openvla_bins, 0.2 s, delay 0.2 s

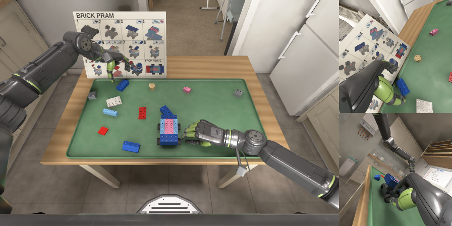R 61 98 593, -67 26 69, -69 -55 -46, 4, tips 15 33 125, 16 60 125, 6 44 74, -10 40 66, -21 39 60. L -220 -174 711, 0 58 82, -55 68 -48, 76, tips 15 -1 124, 23 -92 125, 7 -92 125, -10 -40 66, -22 -39 59. Base. Head 0 55. Camera 594, 0 -57 -82

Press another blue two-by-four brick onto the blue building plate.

128 128 128 128 128 128 9 128 128 128 128 128 128 128 128 128 128 128 128 128 128 128 126 133 138 128 125 126 201 128 128 128 128 128 128 128 128 128 128 128 128 128 128 128 128 128 128 128 128
